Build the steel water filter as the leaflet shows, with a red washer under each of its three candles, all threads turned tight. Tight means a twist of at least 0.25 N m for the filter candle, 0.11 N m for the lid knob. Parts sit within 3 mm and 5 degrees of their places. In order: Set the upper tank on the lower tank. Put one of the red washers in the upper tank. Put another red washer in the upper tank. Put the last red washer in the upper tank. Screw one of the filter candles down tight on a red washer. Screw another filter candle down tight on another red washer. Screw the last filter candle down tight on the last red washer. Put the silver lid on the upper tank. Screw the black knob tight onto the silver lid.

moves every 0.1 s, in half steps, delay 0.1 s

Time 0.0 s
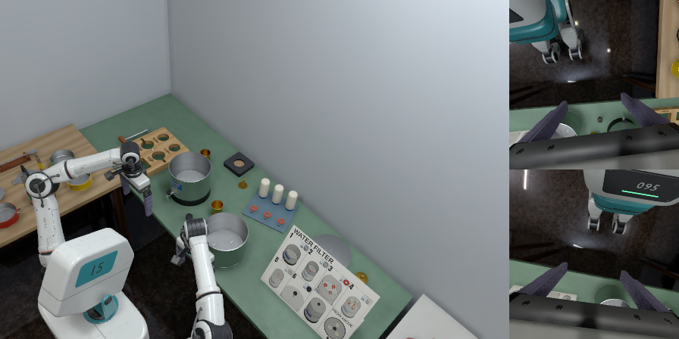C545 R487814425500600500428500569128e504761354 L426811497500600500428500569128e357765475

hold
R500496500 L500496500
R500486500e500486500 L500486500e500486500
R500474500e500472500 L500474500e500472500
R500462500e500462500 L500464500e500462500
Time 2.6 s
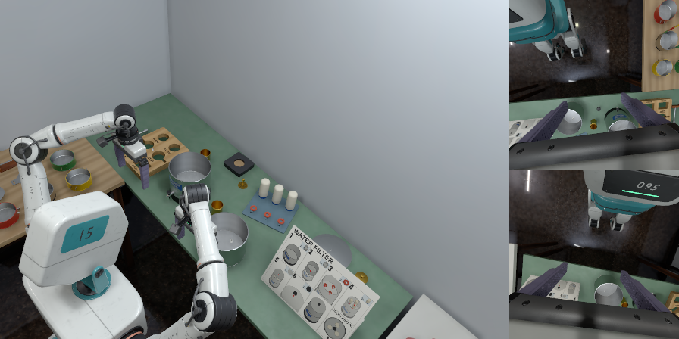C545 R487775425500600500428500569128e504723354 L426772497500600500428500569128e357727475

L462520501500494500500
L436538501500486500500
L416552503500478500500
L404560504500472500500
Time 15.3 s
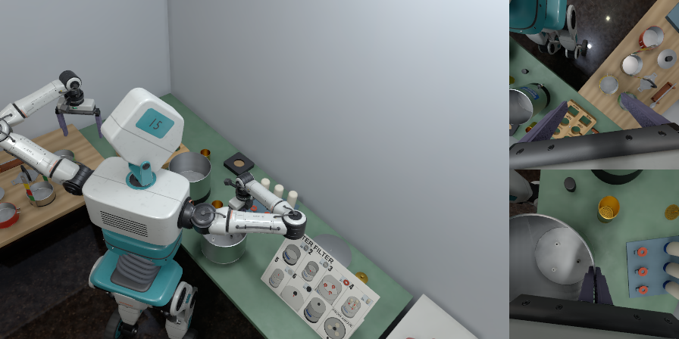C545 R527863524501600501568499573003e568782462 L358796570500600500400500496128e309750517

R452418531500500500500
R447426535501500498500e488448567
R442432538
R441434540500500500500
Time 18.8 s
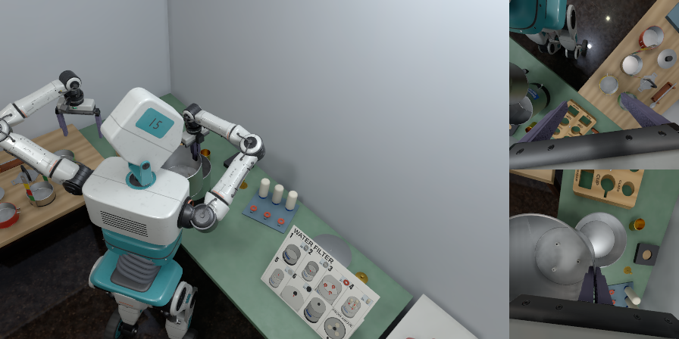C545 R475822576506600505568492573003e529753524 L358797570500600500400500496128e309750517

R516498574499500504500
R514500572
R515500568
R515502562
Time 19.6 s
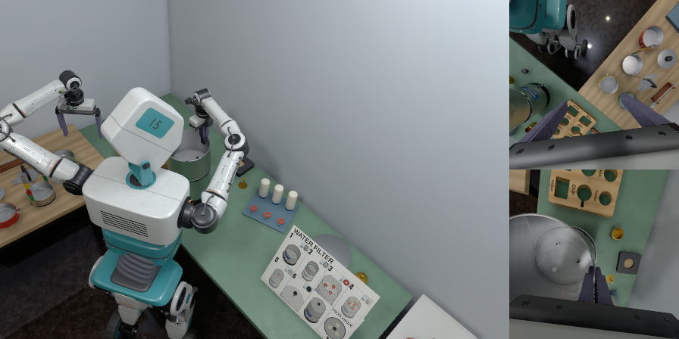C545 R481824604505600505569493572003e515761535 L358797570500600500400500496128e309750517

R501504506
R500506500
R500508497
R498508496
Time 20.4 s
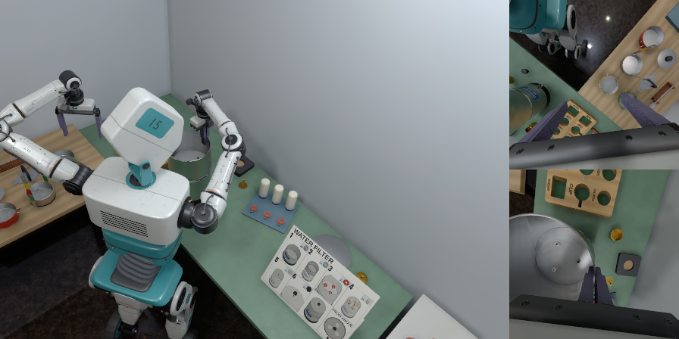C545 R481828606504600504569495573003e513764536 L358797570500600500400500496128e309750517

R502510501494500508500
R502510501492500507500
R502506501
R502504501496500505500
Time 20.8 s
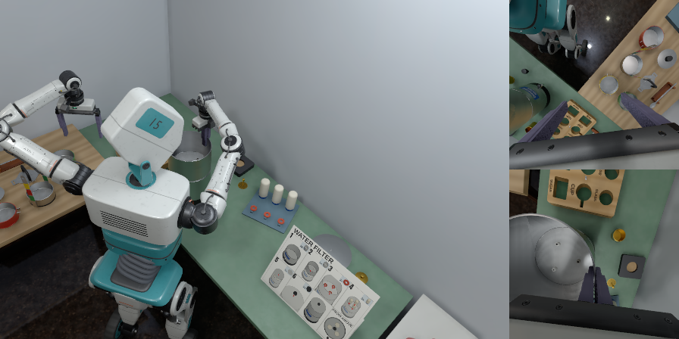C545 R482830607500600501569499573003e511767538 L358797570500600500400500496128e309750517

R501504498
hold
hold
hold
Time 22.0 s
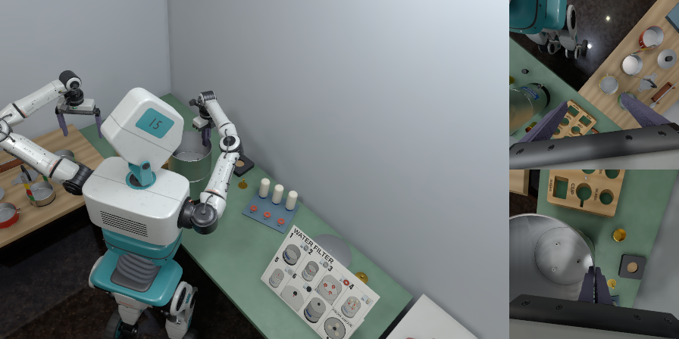C545 R482831607500600500569500573014e511767538 L358797570500600500400500496128e309750517

hold
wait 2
R501490498
R500476497
R500450497
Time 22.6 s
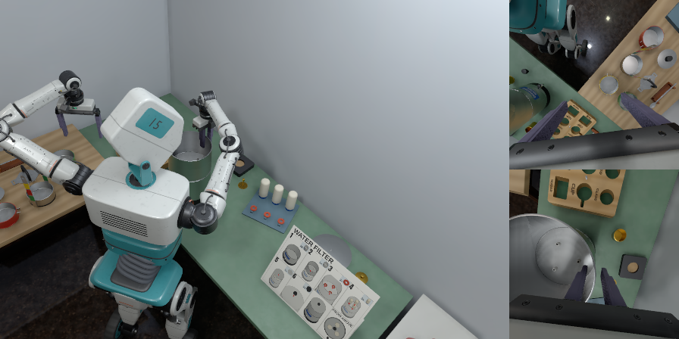C545 R482830607500600500569501573032e511767538 L358797570500600500400500496128e309750517

R500426500
R500420500
R500430500
R506448499500502500500
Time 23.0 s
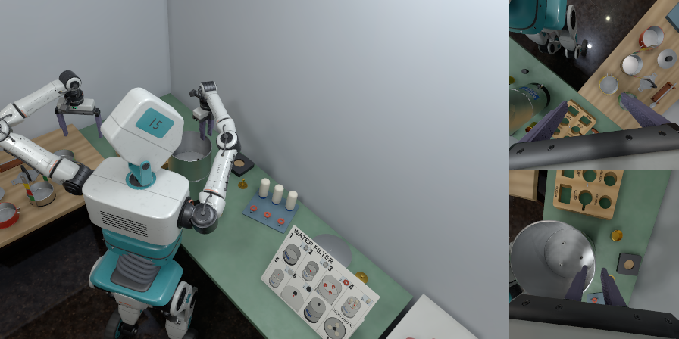C545 R482816607500600500569500573032e507761537 L358797570500600500400500496128e309750517

R511466499501506498500
R531486494504514498500
R554502489505524497500
R579520481508536496500
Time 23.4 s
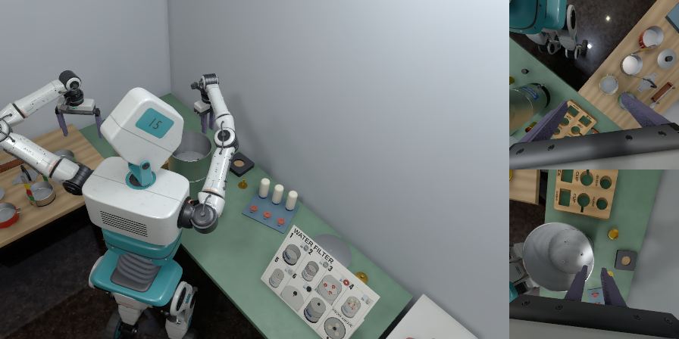C545 R485808606500600501572499569032e507758536 L358797570500600500400500496128e309750517

R593536472511544496505
R597546461512548497500
R593552453514550498510
R585556447514550498500e595506427
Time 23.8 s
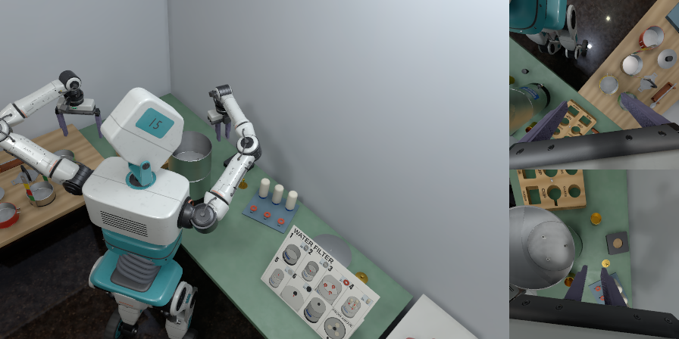C545 R504815601505600508590492543032e530758526 L358797570500600500400500496128e309750517

R578560439514550498504
R570564433513548500500
R563566430514546501500
R557568428516544502500
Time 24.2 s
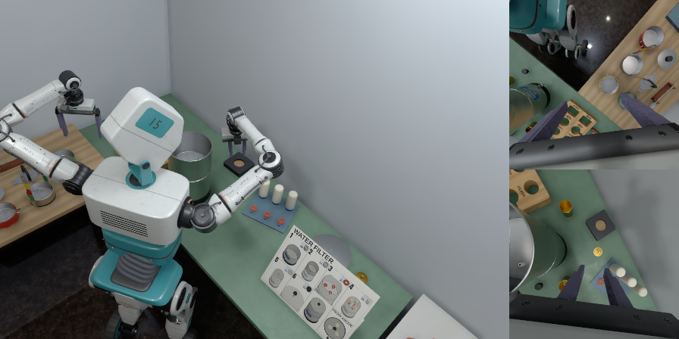C545 R522828588511598517599488506046e549760509 L358797570500600500400500496128e309750517

R549572424515542504500
R544576425513540503500
R540578427513538503500
R534582430513534506500
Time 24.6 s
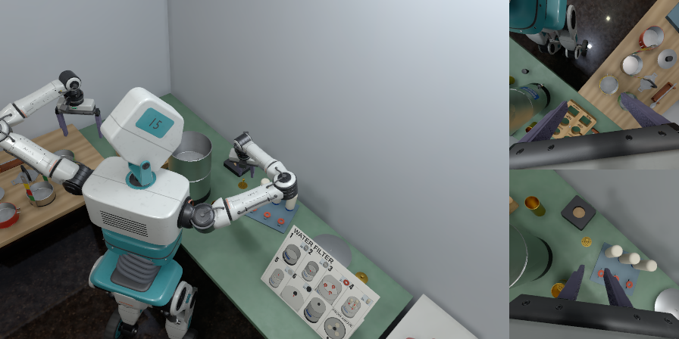C545 R534844572515596525596492473046e562768492 L358797570500600500400500496128e309750517

R531588435513532506500e521542438
R527592453510526503500e513534457
R523590475506518502500e507536485
R521582496503510502500e502538504
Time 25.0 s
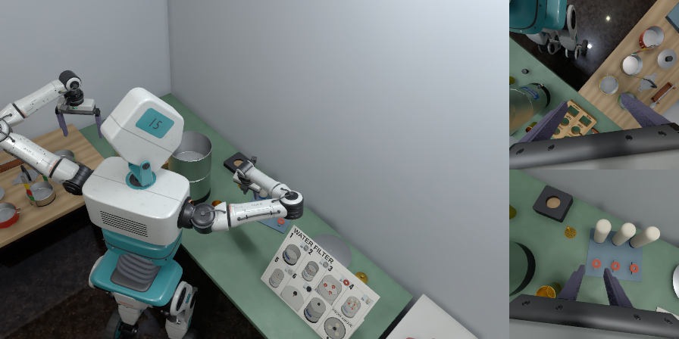C545 R540863558519593530587499451046e567777478 L358797570500600500400500496128e309750517

R519572512502504501500e499532517
R513558516
R507540513
R504522508
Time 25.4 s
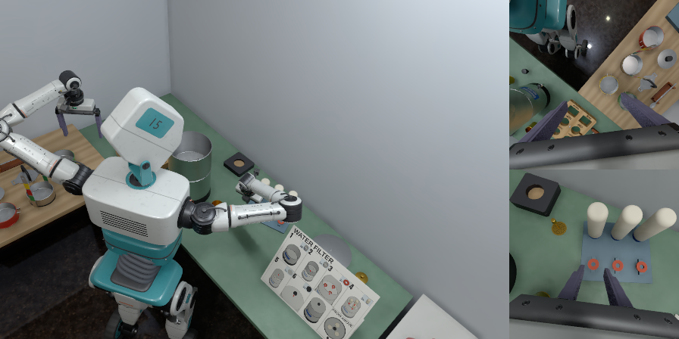C545 R544879559519593531585500447046e567784481 L358797570500600500400500496128e309750517

hold
R502500501
hold
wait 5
R502506504492498504500
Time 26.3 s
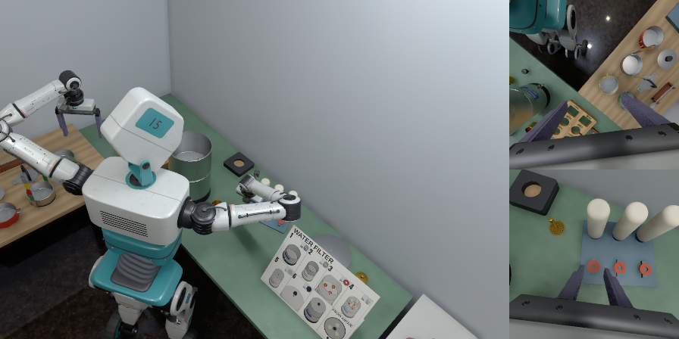C545 R545882560519593531585500447046e567785482 L358797570500600500400500496128e309750517

R503512505481496508500
R504514508474494513500
R503512510471494518500
R503510510471494518500
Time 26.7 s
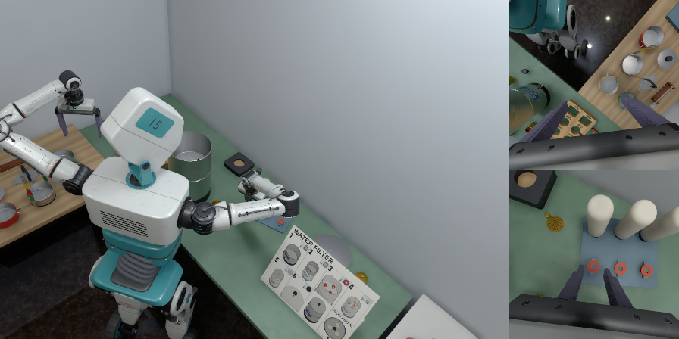C545 R545884561513597520586499449046e565785488 L358797570500600500400500496128e309750517

R502510507475494516500
R501514506484496510500
R500520503491498505500
R500524500
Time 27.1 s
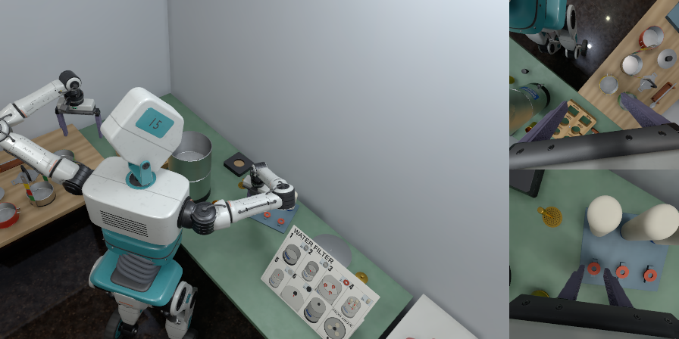C545 R546887563501600502588500453046e562786497 L358797570500600500400500496128e309750517

R500526500
R502518501500500500500
hold
hold
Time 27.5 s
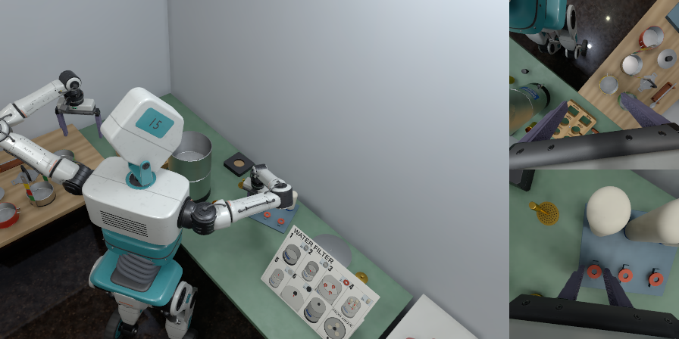C545 R546892563500600500588500453046e561788499 L358797570500600500400500496128e309750517

R500498500500500500481
hold
R500500500
hold
hold
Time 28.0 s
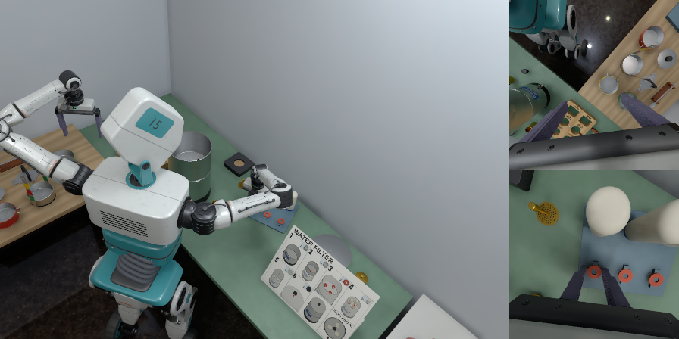C545 R546892563500600500588500453033e561788499 L358797570500600500400500496128e309750517

hold
R500500500500500500493
R500500500500500500504
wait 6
R500482500
R500460500e506476492
R500432500e506462487
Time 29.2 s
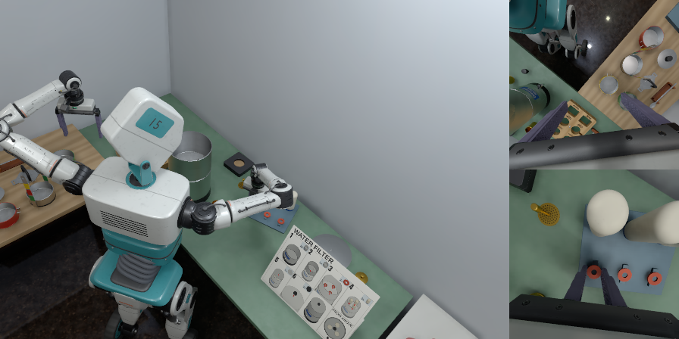C545 R546889564500600500588500453033e561788499 L358797570500600500400500496128e309750517

R498412499
R498394499
R500386500
R494384501499502502500
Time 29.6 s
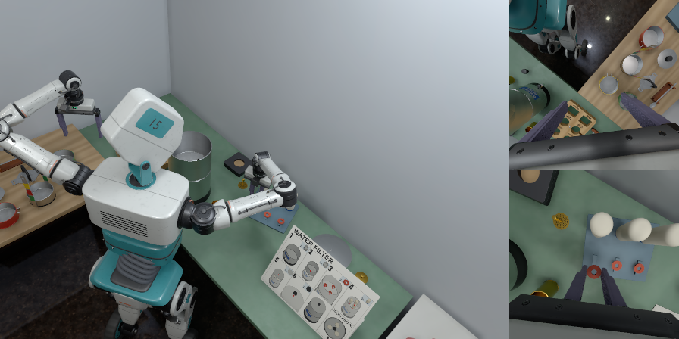C545 R546868563500600500588500453033e563779494 L358797570500600500400500496128e309750517

R488384503500506500500
R478386508498510499500
R469390511497512500500e484452513
R455396515499518502500
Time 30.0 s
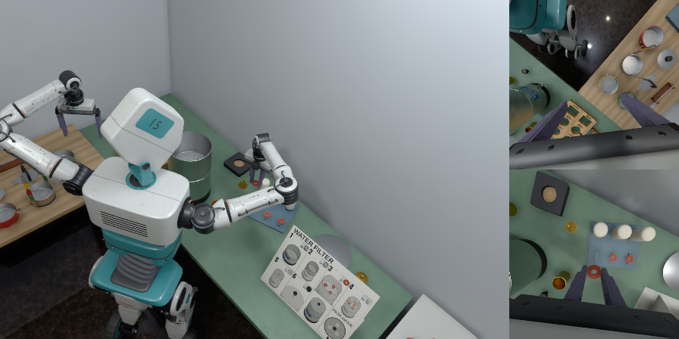C545 R542843565500600500585500448033e562771492 L358797570500600500400500496128e309750517

R442402518500524500500
R431410522498530499500
R421420527500534500500
R411432529500538500500
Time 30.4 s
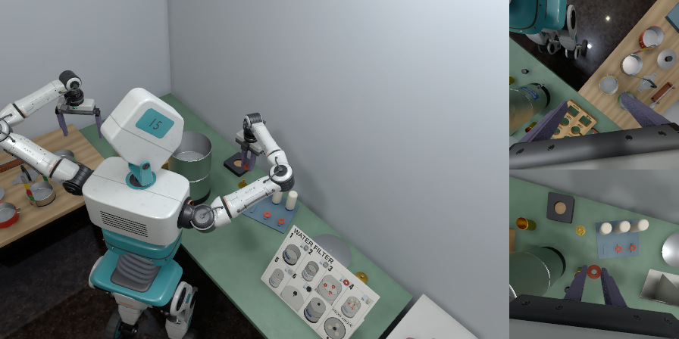C545 R529822569501600500573499432033e557761498 L358797570500600500400500496128e309750517

R402444530500540500500e445454551
R397458534500544500500e439458551
R394470534502546501500e435466553
R390480536500546503500e431474552
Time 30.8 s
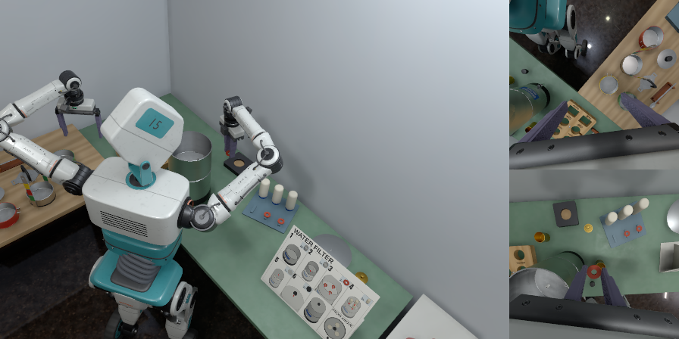C545 R508811576501600500549499413033e545751509 L358797570500600500400500496128e309750517

R390490536500546503500
R389504535502548501500
R389516535502548501500
R393528536500546500500
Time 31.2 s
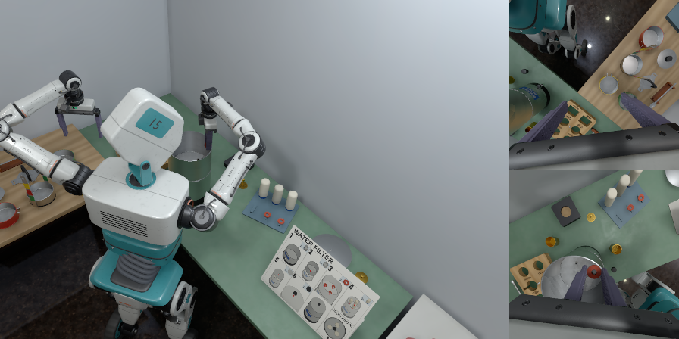C545 R483810583500600500515500401033e528747521 L358797570500600500400500496128e309750517

R396540535500544500500
R404554531502542501500
R418568527502536501500
R438578520502526501500
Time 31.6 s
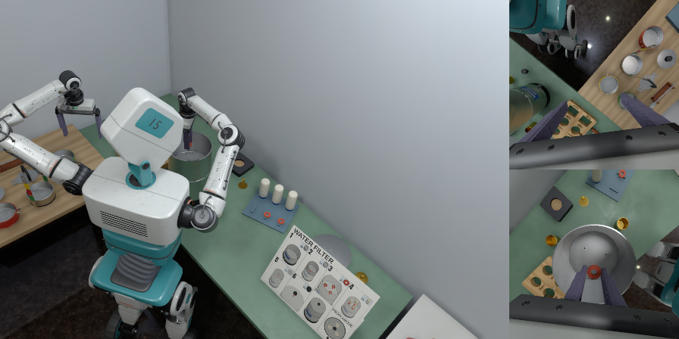C545 R461820590500600499483499402033e510749531 L358797570500600500400500496128e309750517

R460586515502518501500
R482582506
R496574502
R500556500
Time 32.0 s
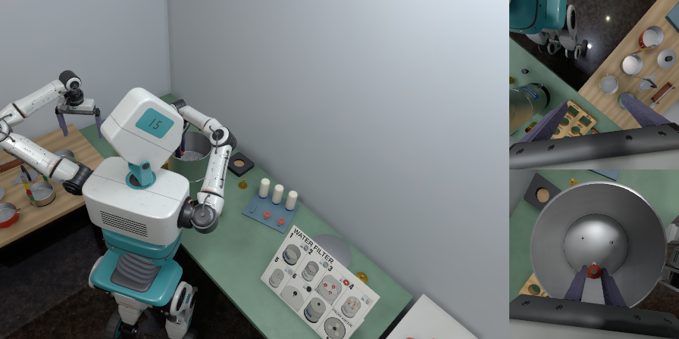C545 R454838593500600499472499404033e502758537 L358797570500600500400500496128e309750517

R501540498
R500520500
hold
hold
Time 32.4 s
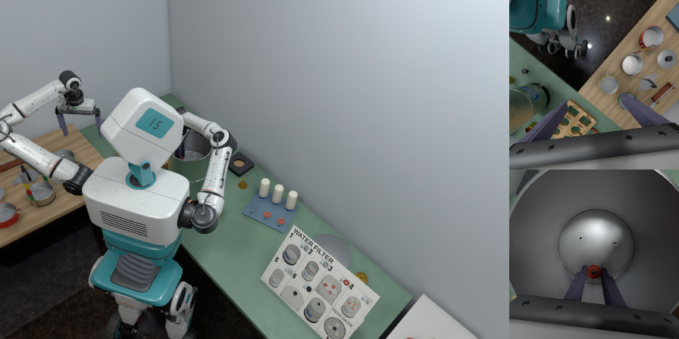C545 R454845593500600500472500404033e503762538 L358797570500600500400500496128e309750517

hold
R503500500
R503504500501500498500
R503508500
R500508500
R500510500
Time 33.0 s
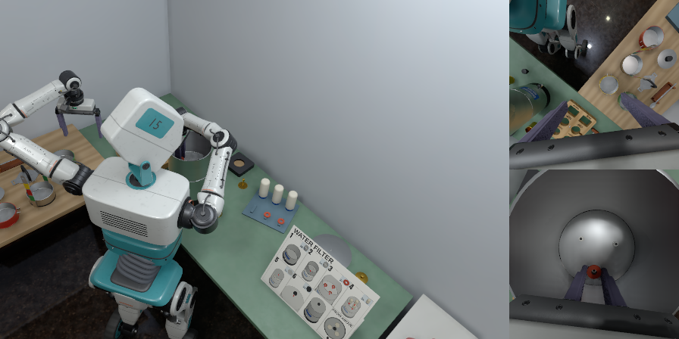C545 R454846593500600500472500404033e503762538 L358797570500600500400500496128e309750517

R500510500
R500510500
R500510500
R500510500
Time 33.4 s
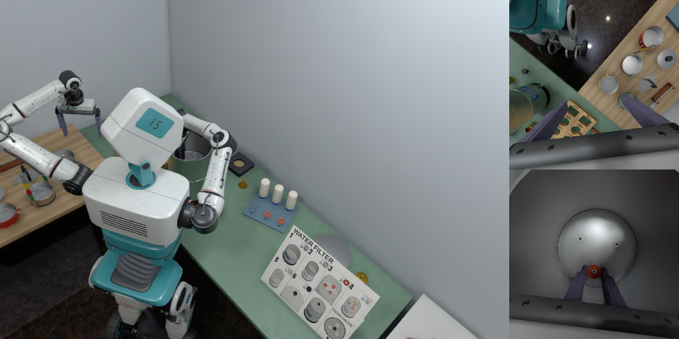C545 R454848593500600500472500404033e503763538 L358797570500600500400500496128e309750517

R500510500
R500510500
R500510500
R500508500
